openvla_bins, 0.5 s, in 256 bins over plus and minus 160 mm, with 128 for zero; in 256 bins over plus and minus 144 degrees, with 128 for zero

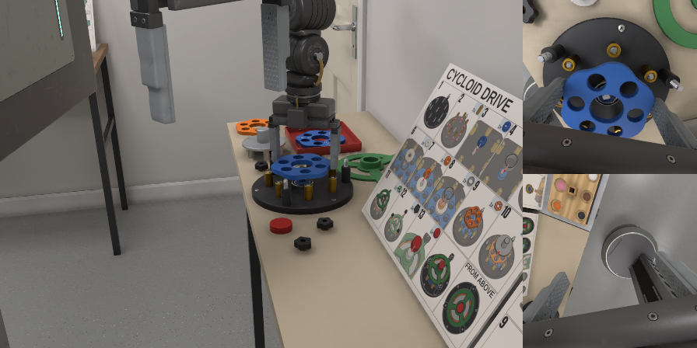R -32 -70 519, 5 92 38, -74 29 -61, 110. L 85 -29 1218, 5 92 39, 92 11 -38, 108. Base. Camera 511, -5 -92 -38

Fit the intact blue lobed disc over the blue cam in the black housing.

128 128 128 128 128 128 255 128 129 129 128 128 128 229 128 128 128
